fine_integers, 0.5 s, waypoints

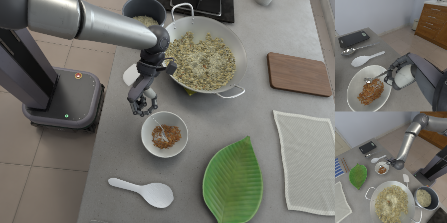R 560 -339 139, 50 -51 -70, -84 -50 -23, 0, tips 14 32 90, 16 42 91, 5 38 53, -8 37 47. Camera 548 -543 682, 11 37 -92, 98 9 15
56025,-33925,13870,23218,-14658,11155,0,1449,3225,9030,1622,4241,9145,546,3752,5316,-830,3665,4659

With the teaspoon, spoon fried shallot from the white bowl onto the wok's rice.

55963,-34092,13645,23141,-14719,11133,0,1848,4625,8230,1925,2784,7984,546,3754,5308,-827,3620,4698
